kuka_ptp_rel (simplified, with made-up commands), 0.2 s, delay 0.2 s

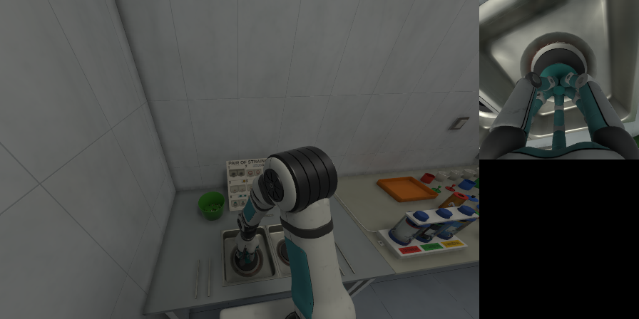R joints -15 23 136 0 21 0, 399 95 843, -1 0 -100, 97 26 -1, 16, tips 0 -16 146, 15 -5 146, 10 13 147, -9 13 146, -15 -5 147. Torso joints 684. Base. Camera 30 177 1648, 81 -10 -57, -13 -99 0

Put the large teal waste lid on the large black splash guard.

PTP_REL {A1 0.05, A2 1.45, A3 -0.38, A4 -0.01, A5 -1.06, A6 -0.04}
GRIP(1.5)
